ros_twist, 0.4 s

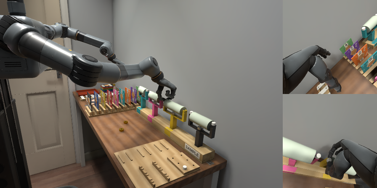R 717 -145 163, 0 0 -100, 100 -7 0, 4, tips 17 30 108, 25 56 109, 6 45 63, -14 43 56. L 564 361 208, 0 0 -100, -100 -2 0, 96, tips 17 13 122, 29 -106 123, 6 -107 125, -18 -107 121. Base. Camera 325 -980 476, 28 92 -29, 96 -28 2

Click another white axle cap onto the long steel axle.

right_twist: {linear: {x: 0.000, y: 0.000, z: 0.000}, angular: {x: 0.00, y: 0.00, z: 0.00}}
right_gripper: {position: 0.009}
right_thumb: {thumb_x: 0.000, thumb_y: -0.012, thumb_z: 0.000}
right_index: {index_x: 0.000, index_y: 0.013, index_z: 0.000}
right_middle: {middle_x: 0.000, middle_y: 0.000, middle_z: 0.000}
right_ring: {ring_x: 0.000, ring_y: 0.000, ring_z: 0.000}
left_twist: {linear: {x: 0.000, y: 0.000, z: 0.000}, angular: {x: 0.00, y: 0.00, z: 0.00}}
left_gripper: {position: 0.096}
left_thumb: {thumb_x: 0.000, thumb_y: 0.000, thumb_z: 0.000}
left_index: {index_x: 0.000, index_y: 0.000, index_z: 0.000}
left_middle: {middle_x: 0.000, middle_y: 0.000, middle_z: 0.000}
left_ring: {ring_x: 0.000, ring_y: 0.000, ring_z: 0.000}
cmd_vel: {linear: {x: 0.000, y: 0.000}, angular: {z: 0.000}}
